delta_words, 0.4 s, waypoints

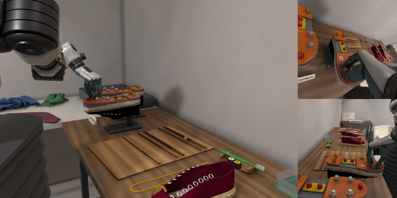R -251 248 1091, 0 100 1, 97 0 -24, 9, tips 13 33 125, 25 57 126, 6 56 125, -10 43 56, -22 42 51. Base. Camera 418, 0 24 97, 100 1 0

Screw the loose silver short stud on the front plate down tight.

R right 1 away 2 tipaway 0 open 15t501493499i499509499m500509499r500499504l500498503 B500500500
